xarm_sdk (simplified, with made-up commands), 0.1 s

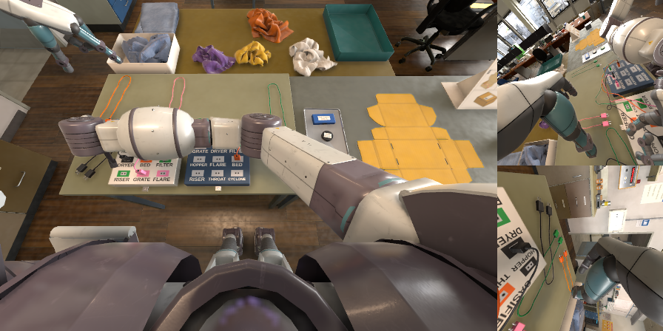R 466 522 183, 77 2 -64, -1 100 2, 20, tips 21 30 153, 22 86 155, 8 55 93. L 560 468 348, 0 0 -100, -26 97 0, 85, tips 22 14 152, 22 -129 153, 8 -54 93. Base. Head 0 69. Camera 91 0 697, 36 0 -93, 0 -100 0
right.set_servo_cartesian([465.5, 522.2, 182.7, 178.2, 50.3, 179.4])
right.set_gripper_position(140)
right.move_thumb(21.3, 30.2, 153.3)
right.move_index(22.4, 85.9, 154.5)
right.move_middle(8.5, 54.6, 93.2)
left.set_servo_cartesian([560.4, 467.5, 347.5, 179.8, 0.2, -164.9])
left.set_gripper_position(610)
left.move_thumb(21.5, 13.9, 151.8)
left.move_index(21.8, -129.4, 152.5)
left.move_middle(8.3, -54.5, 93.1)
base.move(0.0, 0.0, 0.0)
head.move(0.0, 68.7)

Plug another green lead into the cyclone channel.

right.set_servo_cartesian([471.5, 522.4, 176.9, 178.0, 50.4, 179.4])
right.set_gripper_position(138)
right.move_thumb(21.3, 30.4, 153.3)
right.move_index(22.3, 85.4, 154.4)
right.move_middle(8.1, 54.3, 92.4)
left.set_servo_cartesian([560.0, 467.6, 347.9, 179.8, 0.2, -164.9])
left.set_gripper_position(609)
left.move_thumb(21.5, 13.6, 151.9)
left.move_index(22.6, -129.5, 152.5)
left.move_middle(8.4, -53.9, 93.5)
